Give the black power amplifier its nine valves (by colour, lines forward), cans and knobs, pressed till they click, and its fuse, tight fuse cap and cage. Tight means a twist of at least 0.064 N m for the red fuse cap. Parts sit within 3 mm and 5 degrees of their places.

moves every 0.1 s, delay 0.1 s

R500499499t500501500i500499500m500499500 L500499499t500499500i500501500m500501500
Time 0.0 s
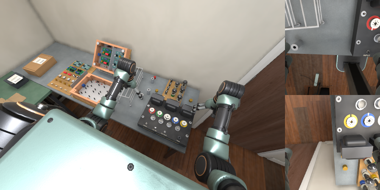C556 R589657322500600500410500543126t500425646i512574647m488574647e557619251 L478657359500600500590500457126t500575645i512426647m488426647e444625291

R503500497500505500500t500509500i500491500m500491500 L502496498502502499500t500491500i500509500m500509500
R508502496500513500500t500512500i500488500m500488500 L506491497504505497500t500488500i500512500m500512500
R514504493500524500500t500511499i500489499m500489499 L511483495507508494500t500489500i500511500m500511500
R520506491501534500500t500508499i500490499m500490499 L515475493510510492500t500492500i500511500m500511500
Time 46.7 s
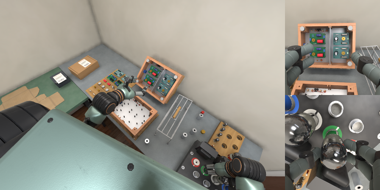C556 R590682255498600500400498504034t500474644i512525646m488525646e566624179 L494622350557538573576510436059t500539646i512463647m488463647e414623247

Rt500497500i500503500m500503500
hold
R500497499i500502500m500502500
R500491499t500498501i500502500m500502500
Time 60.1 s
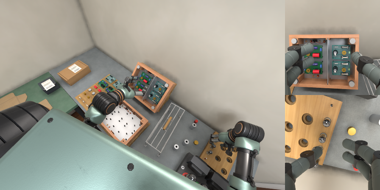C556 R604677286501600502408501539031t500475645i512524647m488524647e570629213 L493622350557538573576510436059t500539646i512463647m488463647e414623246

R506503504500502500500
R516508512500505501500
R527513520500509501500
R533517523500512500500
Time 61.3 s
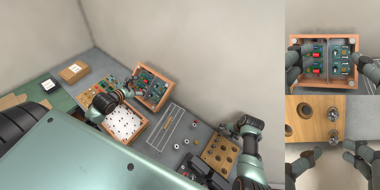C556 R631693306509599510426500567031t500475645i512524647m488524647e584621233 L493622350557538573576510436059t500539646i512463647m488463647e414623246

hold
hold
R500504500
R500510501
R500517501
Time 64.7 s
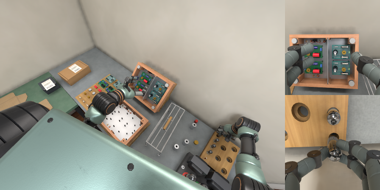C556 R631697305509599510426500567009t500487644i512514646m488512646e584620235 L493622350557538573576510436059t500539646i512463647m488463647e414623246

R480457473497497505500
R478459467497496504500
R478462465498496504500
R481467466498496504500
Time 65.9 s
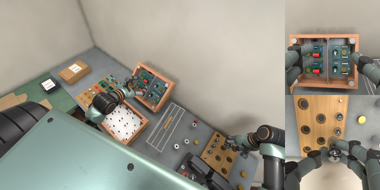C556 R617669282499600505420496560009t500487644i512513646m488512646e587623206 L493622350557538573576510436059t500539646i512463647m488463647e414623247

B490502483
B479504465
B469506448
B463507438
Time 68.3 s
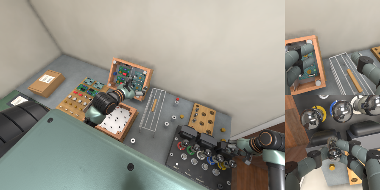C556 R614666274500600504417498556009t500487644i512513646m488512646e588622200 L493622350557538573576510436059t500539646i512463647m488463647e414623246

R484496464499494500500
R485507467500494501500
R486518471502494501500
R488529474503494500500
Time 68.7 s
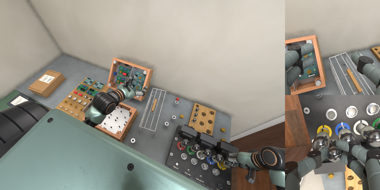C556 R608667260500600504413499549009t500487644i512513646m488512646e592615183 L493622350557538573576510436059t500539646i512463647m488463647e414623247

R491535478505495500500
R493536484505497501500
R495531491505498500500
R497523497
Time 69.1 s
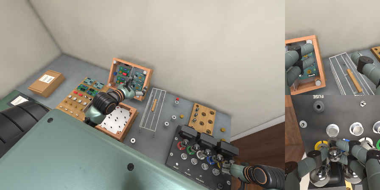C556 R605681253499600510410495543009t500487644i512513646m488512646e589611171 L494622350557538573576510436059t500539646i512463647m488463647e414623247

R498516500502500500500
R499508501i500469482
hold
hold
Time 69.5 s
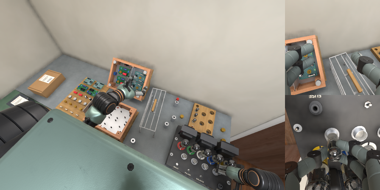C556 R604687253499599512410494543009t500487644i512513646m488512646e584613170 L494622350557538573576510436059t500539646i512463647m488463647e414623247

R499501499
R499503499
R499504500
R499504500
R500505500
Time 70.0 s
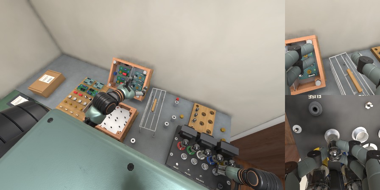C556 R604688253499599512410494543009t500487644i512513646m488512646e583614171 L494622350557538573576510436059t500539646i512463647m488463647e414623247

R500505500
R500507500
R499508499
R499509499
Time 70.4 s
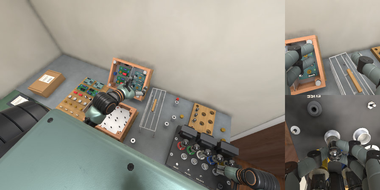C556 R604691253499599512410494543009t500487644i512513646m488512646e581615172 L494622350557538573576510436059t500539646i512463647m488463647e414623247

R499510499
R499510499
R500511499
R500511499
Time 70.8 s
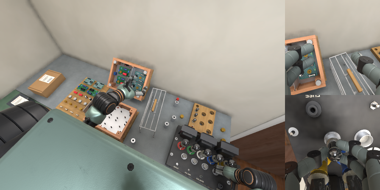C556 R605694253500599513410494543009t500487644i512513646m488512646e580616173 L494622350557537573576510436059t500539646i512463647m488463647e415623247

R500512499t500535476i500470484
hold
hold
hold
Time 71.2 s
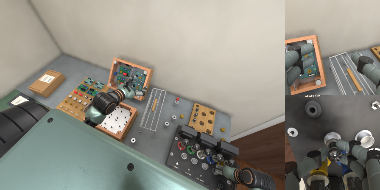C556 R605694254500599513410494542009t500487643i512513645m488512645e580617174 L494622351557537573576510436059t500539646i512463647m488463647e415623247

R499508499t500519491i500484494m500484494
R499504499t500500501i500499500m500499500
R500502499t500499500i500501500m500501500
R500500498t500498500i500503500m500503500
R500499499t500498499i500503500m500503500
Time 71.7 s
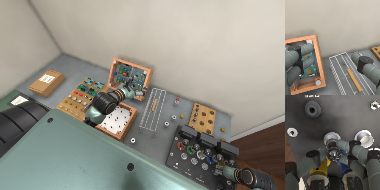C556 R604694253499599513410494543012t500484644i512515646m488513646e580617173 L494622350557538573576510436059t500539646i512463647m488463647e415623247

Rt500498500i500503500m500503500
Rt500498500
R499497499t500500499i500502500
R499489499t500501500i500501500
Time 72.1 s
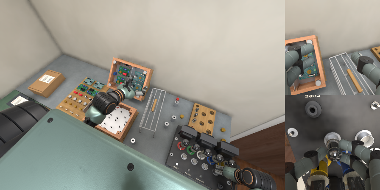C556 R604694253499599512410494543018t500482644i512518646m488517646e580616173 L494622350557538573576510436059t500539646i512463647m488463647e414623247

R500480499
R501468499499500500500
R502460501498499500500t500497501i500503500m500505500
R505458507497499500500t500494501i500504500m500506500
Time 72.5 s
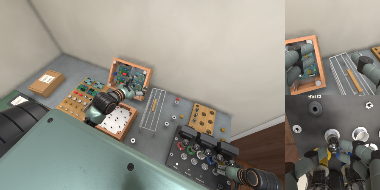C556 R604686253499599512410494543018t500483643i512519646m488517646e584613170 L494622350557538573576510436059t500539646i512463647m488463647e414623247

R509464515496499499500t500494502i500504501
R514472527495499499500t500495502m500503501
R516481536495499499500t500497501
R515493538496499500500i500501500m500501500
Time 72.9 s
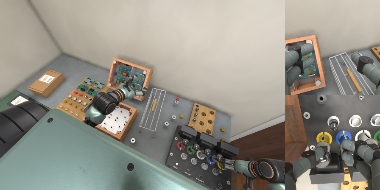C556 R608671259500600507409498542029t500477645i512523646m488522646e592612177 L493622350557538573576510436059t500539646i512463647m488463647e414623247

R513501535497499500500m500501500
R509505527498500500500
R506505518499500500500
R503503508
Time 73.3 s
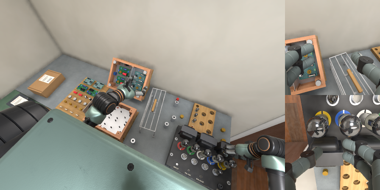C556 R614671272500600502409499541031t500475646i512524646m488524647e587622197 L493622350557538573576510436059t500539646i512463647m488463647e414623246

hold
hold
hold
hold
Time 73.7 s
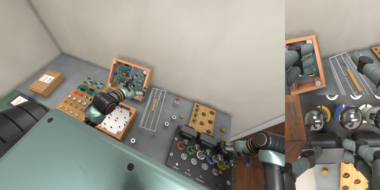C556 R615672275500600502409499541031t500475646i512524646m488524647e586623201 L493622350557538573576510436059t500539646i512463647m488463647e414623247

hold
hold
R499500499
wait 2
R499499499
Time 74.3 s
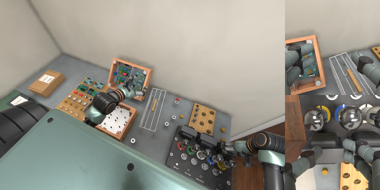C556 R615672275500600502409499541031t500475646i512524646m488524647e586623200 L493622350557538573576510436059t500539646i512463647m488463647e414623247

hold
B503502502
B513507508
B527515517
B540522525
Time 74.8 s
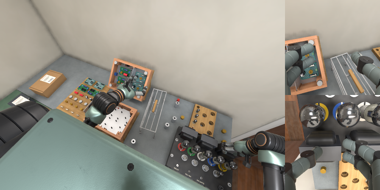C556 R615672276500600502409499541031t500475646i512524646m488524647e586623201 L493622351557537574576511436059t500539646i512463647m488463647e414623248

B548527529
B551528531
B550528531
B540522525
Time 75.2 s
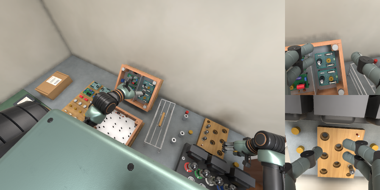C557 R614672275500600502409499541031t500475646i512524646m488524647e585623195 L493623350557538573576510436059t500539646i512463647m488463647e414623244

B528516518
B514508509
hold
hold
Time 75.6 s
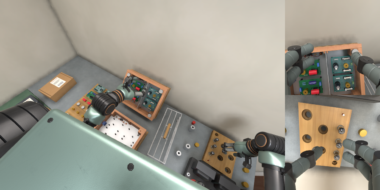C557 R614672273500600501409500541031t500475646i512524646m488524647e586623197 L493623349557538573576510436059t500539646i512463647m488463647e414622243

R502499498500500500500
R501500502
hold
hold
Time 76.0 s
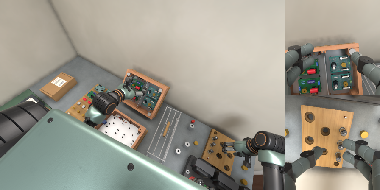C556 R615672275500600502409499541031t500475646i512524646m488524647e586623202 L493622351557537573576510436059t500539646i512463647m488463647e414623248

hold
hold
hold
hold
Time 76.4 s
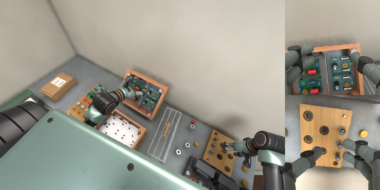C556 R615672275500600501409500541031t500475646i512524646m488524647e586623200 L493622350557538573576510436059t500539646i512463647m488463647e414623246

R502504506
R504510515
R507517524499500500500
R509523530
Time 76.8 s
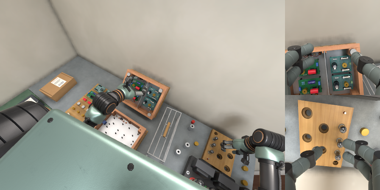C556 R616675279500600501409499541031t500475646i512524646m488524647e585624204 L493622350557538573576510436059t500539646i512463647m488463647e414623247

R510527535
R511528536500499500500
R510526533
R508523526
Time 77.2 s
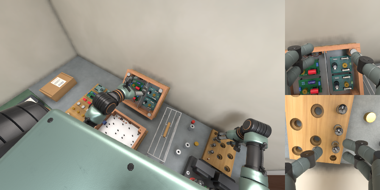C556 R620686293499600500408499540031t500475646i512524646m488524647e582625221 L493622350557538573576510436059t500539646i512463647m488463647e414623246

R505518517
R503512509
R501506503
hold
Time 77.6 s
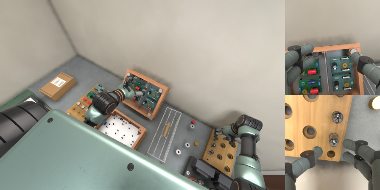C556 R622693299499600500408499540031t500475646i512524646m488524647e582622232 L493622350557538573576510436059t500539646i512463647m488463647e414623246

hold
hold
R500504500500500499500
R500510501
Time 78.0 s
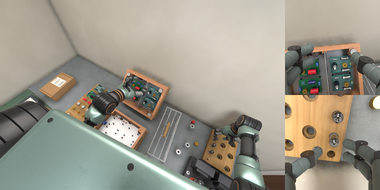C556 R623694300500600500408500540031t500475646i512524646m488524647e582622233 L493622350557538573576510436059t500539646i512463647m488463647e414623246

R499517501
R499521500
R499521499
R500516499t500504500i500496500m500496500
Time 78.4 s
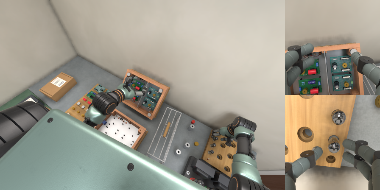C556 R623702300500600500408500540031t500475646i512524646m488524647e582621235 L493622350557538573576510436059t500539646i512463647m488463647e414623246

R500510499t500505500i500495500m500495500
R500506499t500505500m500495500
Rt500505500i500495500m500495500
Rt500505500i500495500m500495500
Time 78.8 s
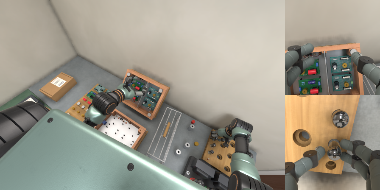C556 R623706300500600500408500540022t500480646i512519646m488519647e582621237 L493622350557538573576510436059t500539646i512463647m488463647e414623246

R499499499t500505500i500495500m500495500
Rt500505500i500495500m500495500
Rt500501500i500499500m500499500
Rt500516493i500489495m500488495
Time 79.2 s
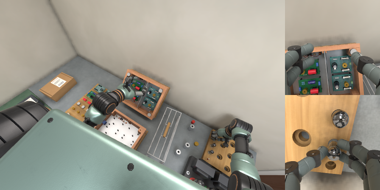C556 R623706300500600500408500540014t500484646i512515647m488515647e582621237 L493622350557538573576510436059t500539646i512463647m488463647e414623246

Rt500530483i500477489m500477489
Rt500538473i500469483m500469483
hold
Rt500536475i500468483m500469483
